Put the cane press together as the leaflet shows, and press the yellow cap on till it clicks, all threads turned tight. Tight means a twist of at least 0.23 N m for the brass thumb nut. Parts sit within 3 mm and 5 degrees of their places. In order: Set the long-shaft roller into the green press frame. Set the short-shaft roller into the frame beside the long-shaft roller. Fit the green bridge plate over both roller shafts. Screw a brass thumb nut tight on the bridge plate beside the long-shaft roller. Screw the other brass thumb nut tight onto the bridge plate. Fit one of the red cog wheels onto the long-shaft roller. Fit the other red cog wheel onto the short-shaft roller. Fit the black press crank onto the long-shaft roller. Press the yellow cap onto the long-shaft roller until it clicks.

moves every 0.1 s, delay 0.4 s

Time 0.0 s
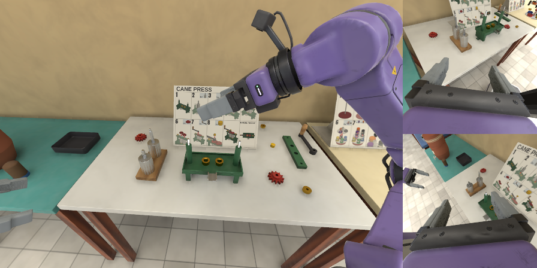C537 R509541329429557541552503585094e613563298 L405585300561547564569508428094e375592188

hold
B505500496
B517500486
B534499472
R500502505 L500502505 B548498461
B556498455
B557498455
B551498459
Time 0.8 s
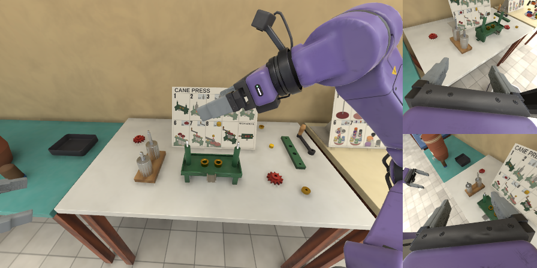C537 R509541329429557542552503585094e613563300 L404585301561546564569509428094e375593190

B538499468
B521500484
R500498496 L500498496
hold
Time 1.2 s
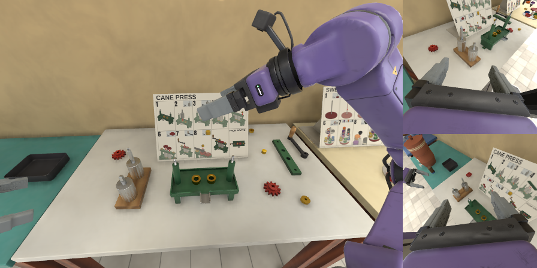C538 R509542329429557541552503585094e613563297 L405585300561547564569508428094e377592183

hold
hold
hold
hold
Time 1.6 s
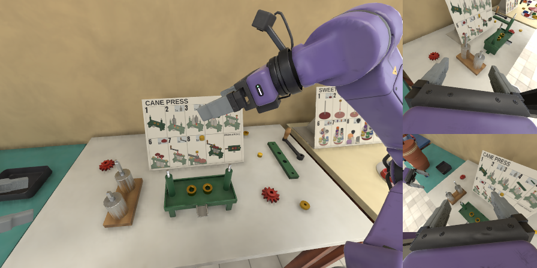C537 R509541329429557541552503585094e613563298 L405585300561547564569508428094e375592189

hold
R505502503499500497500 L502495503498497500500
R511507509497501494500 L505492509496493501500
R522517518494501489500 L511488519492488502500
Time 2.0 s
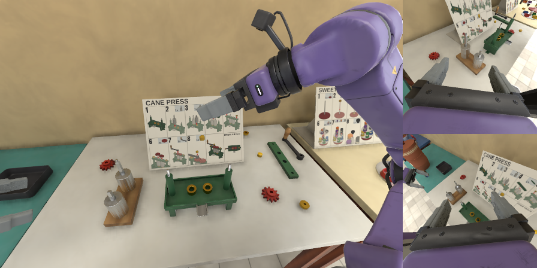C537 R509541329429557541552503585094e613563298 L405585300561547564569508428094e375592188

R531527524492501486500 L517488527490484503500
R539533530490501483500 L522489533488481503500
R543533534489502481500 L524492536487480503492
R546528537489502481500 L525494537487479503500
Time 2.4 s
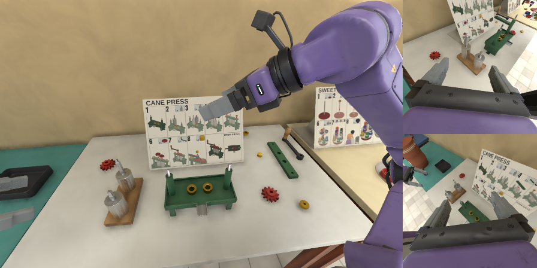C537 R512543331432561541553503585094e613563298 L406584302558549565572506431094e375590190

R547522537490502481500 L525495536487478503492
R543516534491502483500 L525496536487478503500
R537512529492501485500 L526497536488478503492
R527510522494501488500 L526498536487479503500
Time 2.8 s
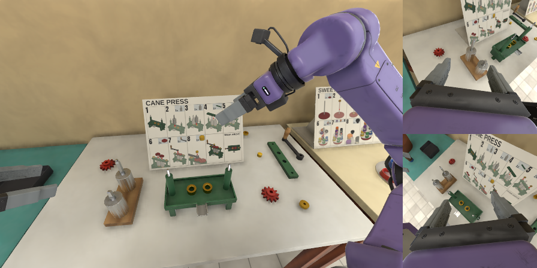C537 R522551339443574535554502584094e614564297 L411581311545559567583501444086e372580195

R518510514495501491500 L526499535487479503492
R509508508 L526499535487479503500
L527500534487478503491
L527502534487478504500
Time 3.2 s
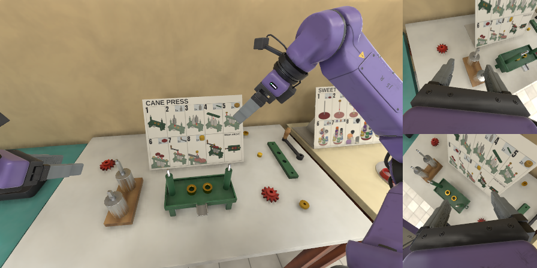C537 R534557349457586528555501583094e613562298 L419580322528569567593498464070e372562207

L526504533488479504492
L523507528489481503500
L519510522491485502500
L512514513494490501500
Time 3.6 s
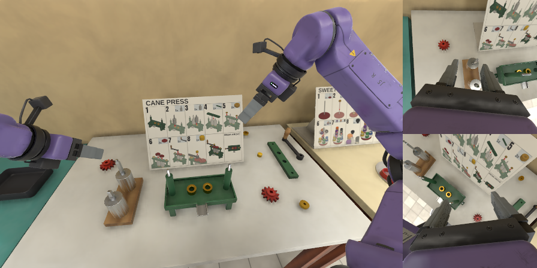C537 R538559351462589525556500583094e612561299 L426580332512579560599497485053e380545222

L506517507497494501500
L502516502
L500514501
L500510500
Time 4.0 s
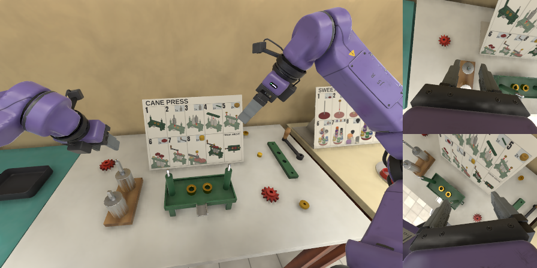C537 R538559351462589525556500583094e612561299 L433582340498586552600499504045e392534237

L500507500
hold
hold
hold
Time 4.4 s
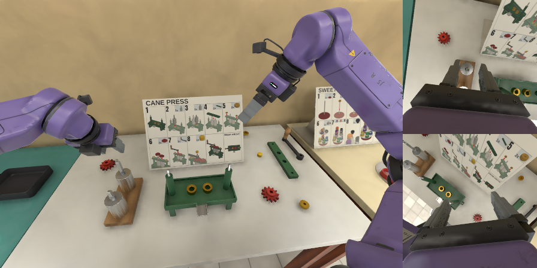C537 R538559352462589525556500583094e612561299 L434587342496587550600500508045e395534242

hold
L500509500500500500490
L500519499500500500480
L500532499
L500537499
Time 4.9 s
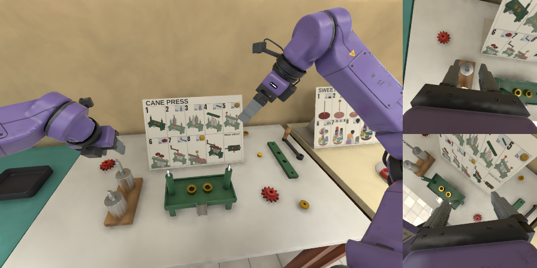C537 R538559352462589525556500583094e612561299 L434588342496586550600500508045e394534242

L500535500
L500527500
L501517500
hold
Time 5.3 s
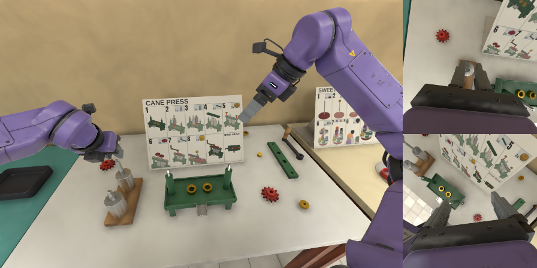C537 R538559352462589525556500583094e612561299 L434595341496586550600500508025e393536243

hold
L500501499500501499475
hold
hold
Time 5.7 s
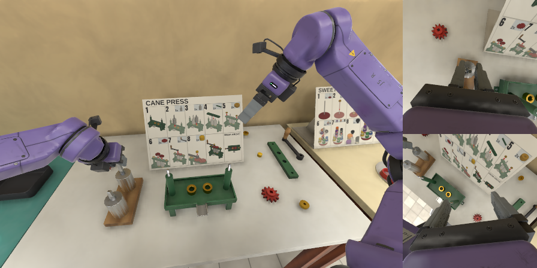C537 R538559352462589525556500583094e612561299 L434602342496586550600500508025e393538244

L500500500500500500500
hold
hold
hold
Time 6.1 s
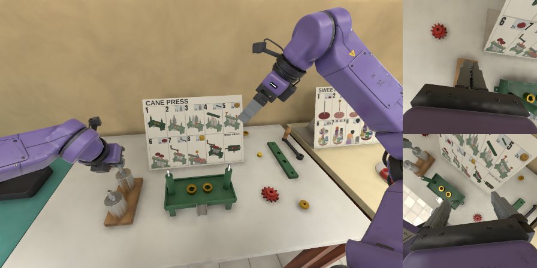C537 R538559352462589525556500583094e612561299 L434602341497586550600499508010e392538244

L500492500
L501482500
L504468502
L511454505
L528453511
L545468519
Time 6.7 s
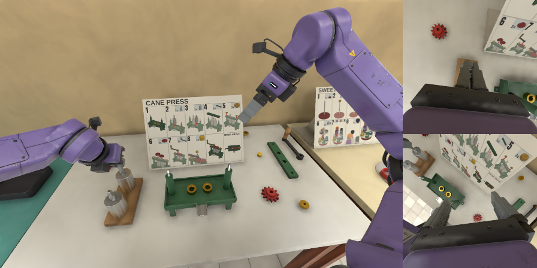C537 R538559351462589525556500583094e612561299 L434602341496587550600500508010e392538244

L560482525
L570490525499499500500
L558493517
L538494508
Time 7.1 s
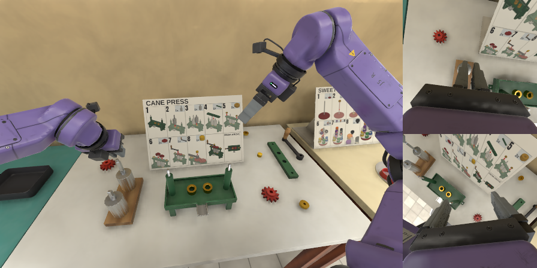C537 R538559352462589526556500583094e612561299 L440589345496586550600500508000e398534246

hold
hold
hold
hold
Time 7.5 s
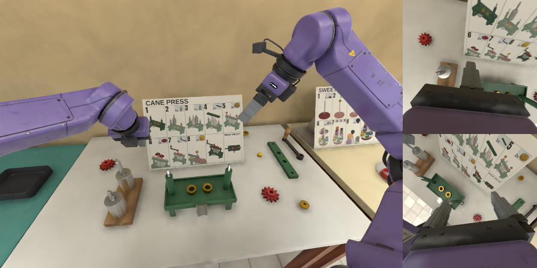C538 R538559351462589525556500583094e612561298 L456586350496587549600500508000e408531254

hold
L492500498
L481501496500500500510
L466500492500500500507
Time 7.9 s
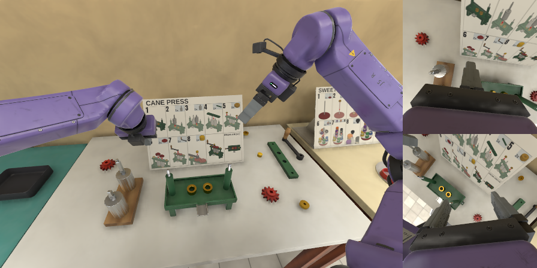C537 R538559351462589525556500583094e612561299 L459586350496587550600500509000e411531256

L455499487500500500510
L448496483
L447494479500501500517
L454495480
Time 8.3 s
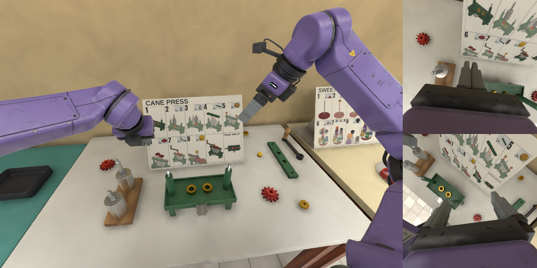C537 R538559351462589525556500583094e612561299 L455586349496587550600500509005e408531254

L464499483500500501513
L477505489500500501500
L488510494500500501503
L496512497
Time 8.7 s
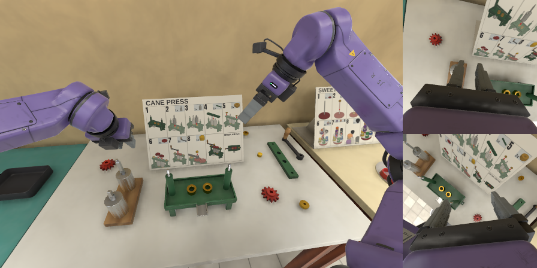C537 R538559352462589525556500583094e612561299 L440584344496587550600499508029e398533245

L499511499
L500508499
L500505500
L500503500
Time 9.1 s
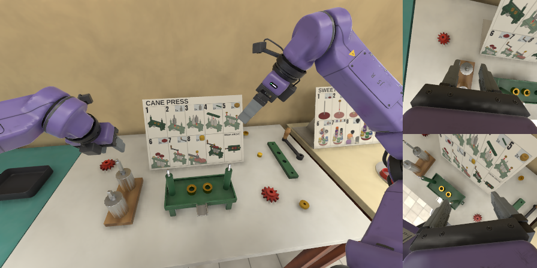C537 R538559352462589525556500583094e612561299 L434586342496586550600500508045e394534242

hold
hold
hold
hold
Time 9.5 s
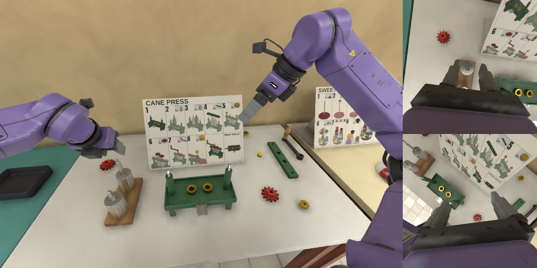C537 R538559352462589525556500583094e612561299 L434588341496586550600500508045e394535242

L500511500500500499490
L500523501499500499480
L500537501
L500544501
L501541500500500500500
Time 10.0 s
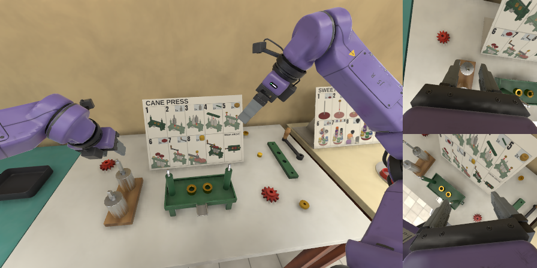C537 R538559352462589525556500583094e612561299 L434589341496586550600500508045e394535242

L501532500
L501520499
hold
hold
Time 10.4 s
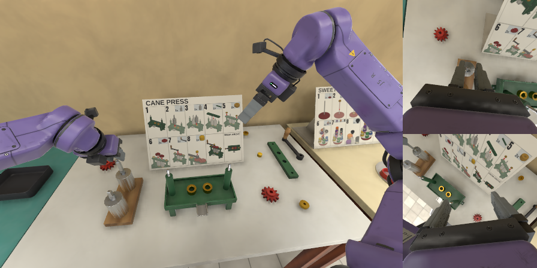C537 R538559351462589525556500583094e612561299 L434599342496587549600500508025e392538245

L500501500500500500475
hold
hold
hold
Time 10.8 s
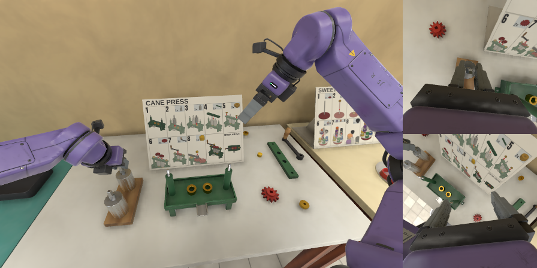C537 R538559352462589525556500583094e612561299 L435605342496587550600500508025e392540246

hold
hold
L500501499500500500510
hold
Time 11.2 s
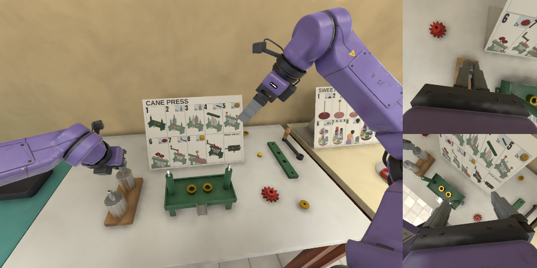C537 R538559352462589525556500583094e612561299 L434605342496587550600500508013e392540246

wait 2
L500496500
L500490501
L500486501
L500486501
L499490500
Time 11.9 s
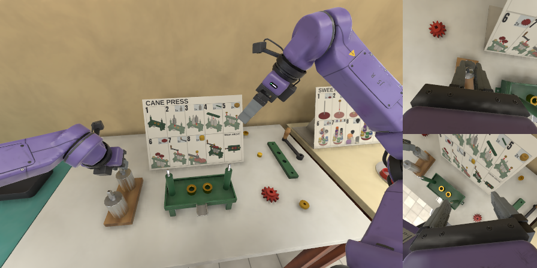C537 R538559352462589525556500583094e612561299 L434605342496587550600500508023e392540245

hold
hold
hold
L500499500500500500477
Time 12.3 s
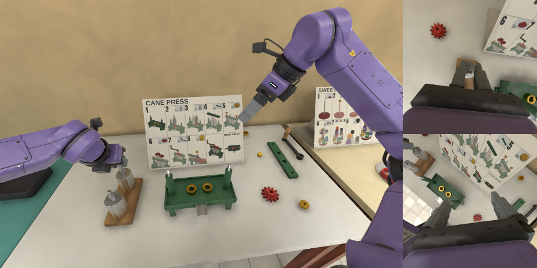C537 R538559352462589525556500583094e612561299 L434602342496587550600500508023e392539245

hold
hold
hold
hold
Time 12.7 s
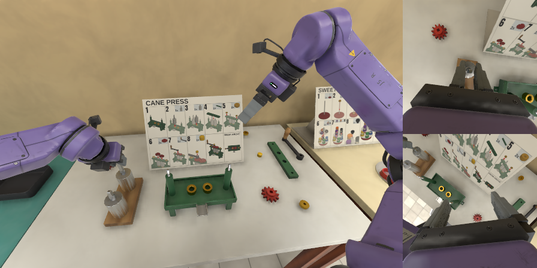C537 R538559352462589525556500583094e612561299 L434601342496587550600500508023e392539245

hold
L500498500
L500496500
L500492500
L500489500
L500488499
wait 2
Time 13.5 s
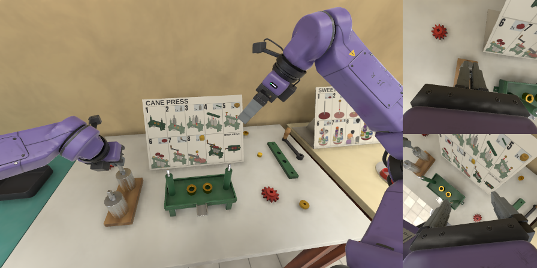C537 R538559351462589525556500583094e612561298 L434601342496587549600500508010e392539244

L501492498
hold
hold
L501490498
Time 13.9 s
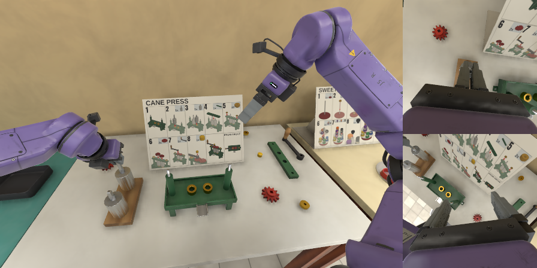C538 R538559351462589525556500583094e612561298 L434599342496587549600500508010e392538244

L501486498
L501478499
L502472499
L507465500
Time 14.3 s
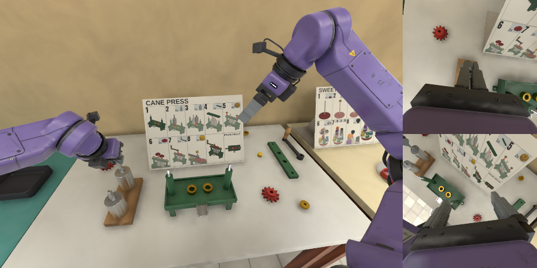C538 R538559351462589525556500583094e612561298 L434598342496587549600500508010e393538244

L514462502
L528465505
L542470508501499500500
L554475511e536483522
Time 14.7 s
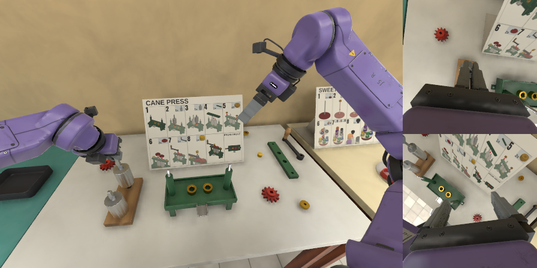C538 R538559351462589525556500583094e613561298 L435592342496587549600500508010e394536243

L561479512501499500500e542484525
L564480512e545486526
L565481512501499500500e547489526
L565481511e549491525
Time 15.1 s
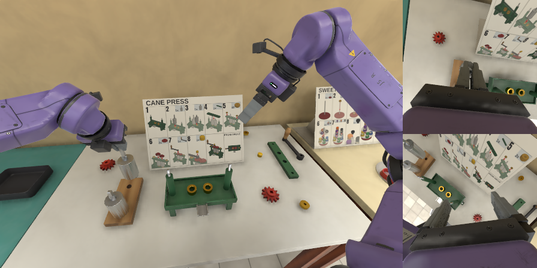C538 R538559351462589525556500583094e613561298 L442584344496587549600500508010e398533245

L565481509e550493523
L565482502e548493517
L563483493501499500500e545492510
L557485476e534489500
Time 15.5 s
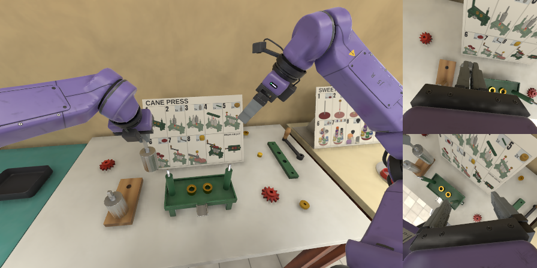C538 R538559351462589525556500583094e612561298 L463579348496587549600500510010e414528255

L548488462501499500500e523486490
L537492453501499500500e512484484
L527495451e505485481
L520502457e501488485
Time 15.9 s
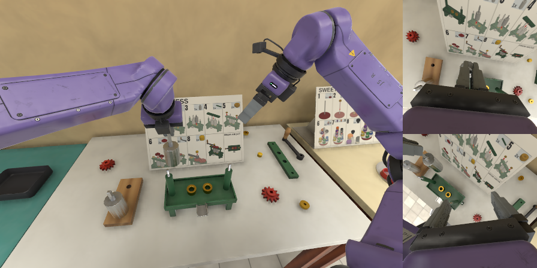C538 R538559351462589525556500583094e612561298 L482575348495587549599500510010e428526259

L514508466e500492489
L508513478e499496495
L504514487e499500499
L501512494e500501501
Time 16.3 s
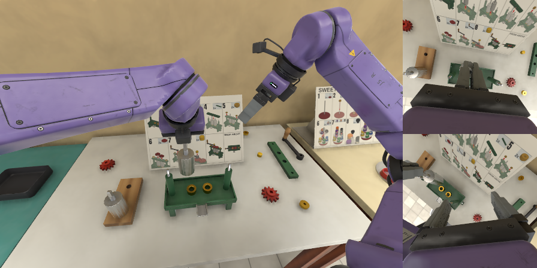C537 R538559351462589525556500583094e612561298 L492573335495587550599499511010e430522254

L500509496
L500505498
L500502498
hold
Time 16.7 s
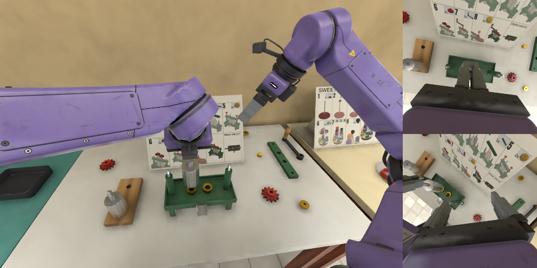C538 R538559351462589525556500583094e612561298 L495578329495587550599499511010e430521253

hold
hold
hold
hold
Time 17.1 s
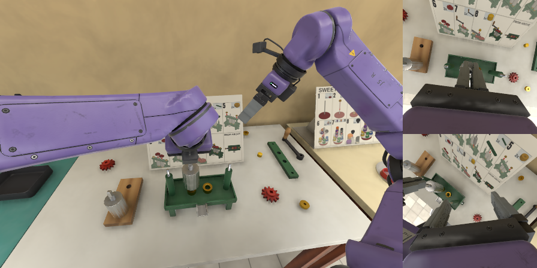C538 R538559351462589525556500583094e612561298 L495581329495587550599500511010e430522254

hold
L500496497
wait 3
L500496498
hold
hold
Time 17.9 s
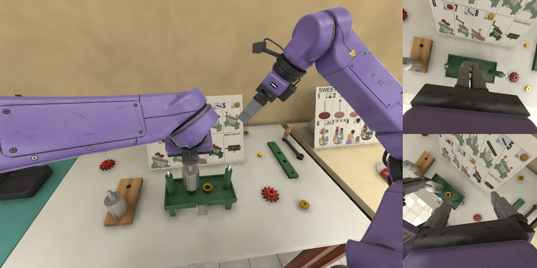C538 R538559351462589525556500583094e612561298 L495581329495587549599500511010e429522254

L500497498
L500499498500499500500
L499501498
L499503498500499501500
L499503498
L500503498
L500503498
L500503498
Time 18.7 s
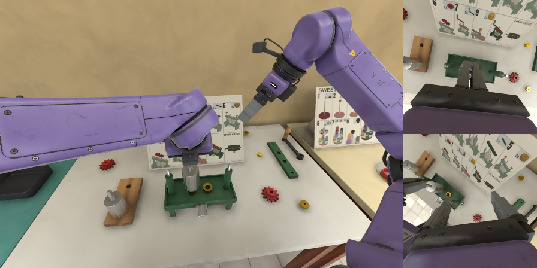C538 R538559351462589525556500583094e612561298 L494581329494587549599500512010e429522254

L499503498
L499503498
L499503498
L499503498
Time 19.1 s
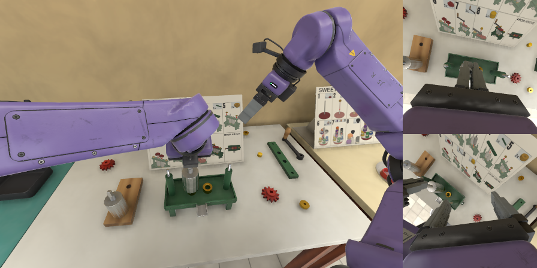C538 R538559351462589525556500583094e612561298 L494584329494587549599500512010e430522254

L499502498
hold
hold
hold
